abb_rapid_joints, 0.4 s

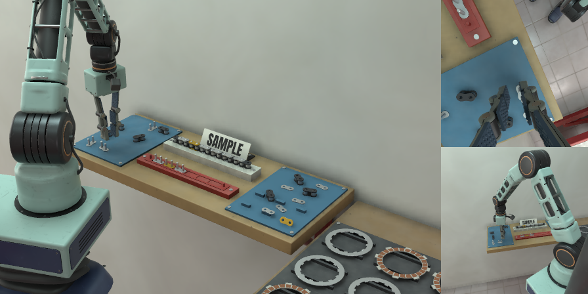R joints -10 31 -2 105 2 44 130, 505 72 951, -1 0 -100, -84 54 0, 20. Torso joints 398. Base. Camera -1154 -693 1846, 85 23 -47, 26 -97 0
MoveAbsJ [-10.1,31.4,-1.9,105.4,1.6,43.5,129.7], vmax, fine, tool0;
g_MoveTo 19.8;
Set_torso [398.4];
Set_base [0.0,0.0,0.0];

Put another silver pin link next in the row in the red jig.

MoveAbsJ [-12.6,34.0,-1.9,103.2,2.2,42.9,132.7], vmax, fine, tool0;
Set_base [0.0,0.1,0.0];
